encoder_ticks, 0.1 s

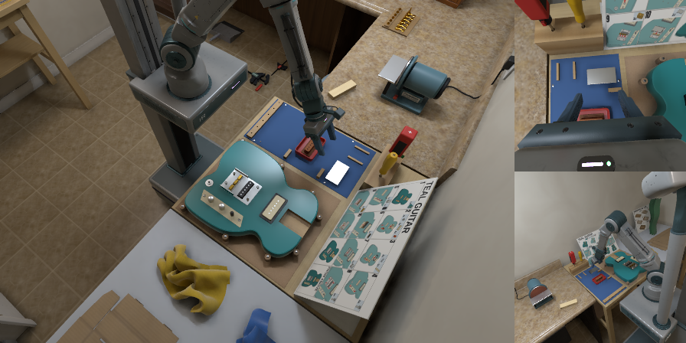R joints -28 33 -23 118 77 7 -63, 602 70 123, 49 0 -87, 0 -100 0, 66. Torso joints 608. Base. Camera 748 -555 988, -28 41 -87, 82 58 1
1726,2426,1784,3395,2925,2126,1327,66,608,0,0,2048

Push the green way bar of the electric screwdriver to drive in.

1653,2466,1759,3329,2916,2112,1404,66,608,0,0,2048
